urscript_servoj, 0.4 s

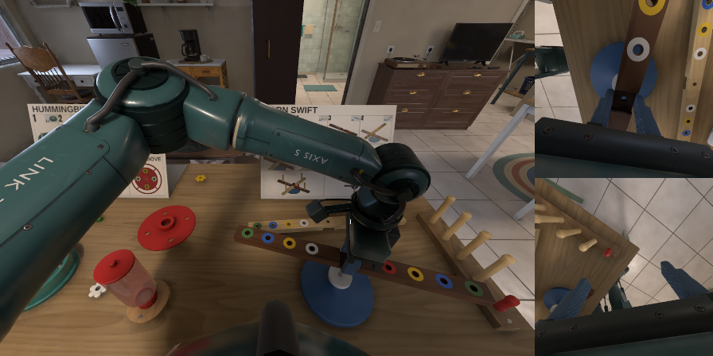R joints 99 109 -75 117 -82 112 -130, 245 -505 1086, 1 0 -100, -65 -76 0, 110. L joints 106 -12 -102 89 -73 76 -6, 318 -144 983, -1 1 -100, 97 -23 -1, 32. Torso joints 412. Base. Camera 114 3 1350, 77 3 -64, 4 -100 0
servoj([1.7305, 1.9065, -1.3140, 2.0427, -1.4324, 1.9463, -2.2737]) # right
rq_move(0) # right
servoj([1.8453, -0.2153, -1.7872, 1.5550, -1.2807, 1.3224, -0.0993]) # left
rq_move(181) # left
set_torso([0.412])
set_base([0.000, 0.000, 0.0000])

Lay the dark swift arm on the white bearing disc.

servoj([1.8233, -0.2222, -1.8109, 1.5536, -1.3006, 1.3014, -0.0956]) # left
rq_move(255) # left
